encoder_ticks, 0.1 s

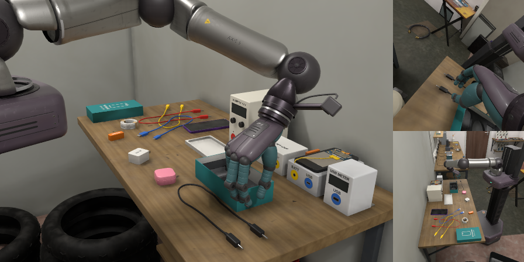R joints 6 84 -68 78 45 86 121, 343 -359 69, -1 -4 -100, -97 25 0, 21, tips 15 29 124, 23 65 125, 6 65 125, -10 40 66, -21 39 60. Torso joints 791. Base. Camera -146 -692 408, 67 65 -35, 70 -72 0
2117,3004,1269,2935,2555,3022,3430,21,15,29,124,23,65,125,6,65,125,-10,40,66,-21,39,60,791,0,0,2048

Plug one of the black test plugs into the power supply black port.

2131,3017,1277,2925,2560,3012,3431,21,15,29,124,24,65,125,6,64,125,-10,40,66,-21,39,59,791,0,0,2048
